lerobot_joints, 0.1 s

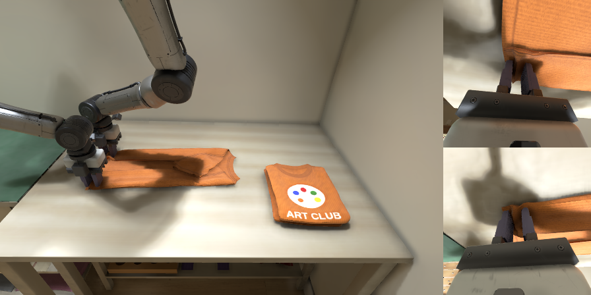R joints 28 4 -110 81 27 -69 -110, 163 64 797, 0 0 -100, 53 -85 0, 19. L joints -30 3 -49 91 -22 -70 85, 38 -14 797, 0 0 -100, 52 -85 0, 19. Torso joints 667. Base. Camera -249 -606 1308, 73 38 -57, 48 -88 3
{"right_j1.pos": 28.5, "right_j2.pos": 3.7, "right_j3.pos": -110.0, "right_j4.pos": 81.0, "right_j5.pos": 27.2, "right_j6.pos": -69.4, "right_j7.pos": -109.9, "right_grip.pos": 20, "left_j1.pos": -29.9, "left_j2.pos": 2.7, "left_j3.pos": -48.9, "left_j4.pos": 90.9, "left_j5.pos": -22.0, "left_j6.pos": -69.8, "left_j7.pos": 85.0, "left_grip.pos": 21, "t1.pos": 667.3, "forward.pos": 0.0, "left.pos": 0.0, "turn_left.pos": 0.0}

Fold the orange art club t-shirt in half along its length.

{"right_j1.pos": 28.5, "right_j2.pos": 4.1, "right_j3.pos": -110.0, "right_j4.pos": 80.9, "right_j5.pos": 27.2, "right_j6.pos": -68.8, "right_j7.pos": -110.1, "right_grip.pos": 16, "left_j1.pos": -29.6, "left_j2.pos": 2.4, "left_j3.pos": -48.9, "left_j4.pos": 90.3, "left_j5.pos": -22.0, "left_j6.pos": -69.6, "left_j7.pos": 85.0, "left_grip.pos": 15, "t1.pos": 666.7, "forward.pos": 0.0, "left.pos": 0.1, "turn_left.pos": 0.0}
